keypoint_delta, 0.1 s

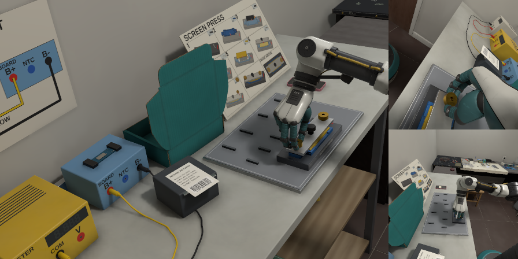R 183 697 1010, 1 100 1, -69 1 -72, 20, tips 15 29 124, 24 64 126, 6 64 125, -10 43 56, -22 42 51. Base. Camera 771, -6 53 85, 99 12 0

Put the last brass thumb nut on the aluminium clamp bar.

R501501501496500477503499520t502516495i499491497m500494498r500499500l500500500 B500500500
